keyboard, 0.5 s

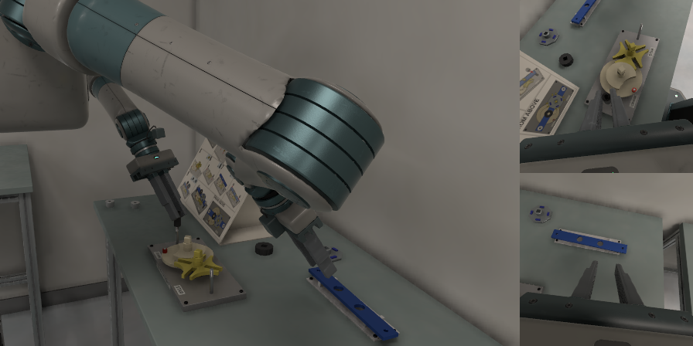R 129 427 833, 51 82 27, 47 0 -88, 38. L -190 487 1199, 50 80 -33, -55 0 -83, 17. Base. Camera 592, 1 30 96, 100 -4 0

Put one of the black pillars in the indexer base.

L> f34 x17
